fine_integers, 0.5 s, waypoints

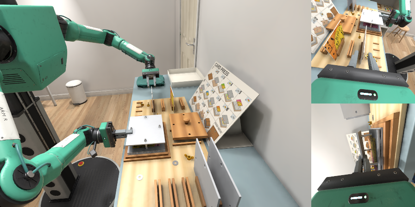R 454 -175 887, 100 1 -1, -1 0 -100, 4. L 564 224 929, 0 -86 -51, -100 0 0, 30. Base. Camera 576 -731 1360, 0 86 -51, 100 -5 -7
45430,-17518,88683,-12211,12140,-11988,396,56378,22420,92921,15921,-15941,9053,3021,0,0,0

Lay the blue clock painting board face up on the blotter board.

45509,-17538,86641,-12795,12736,-11575,0,56460,19720,91370,15850,-15855,9094,21,0,0,2
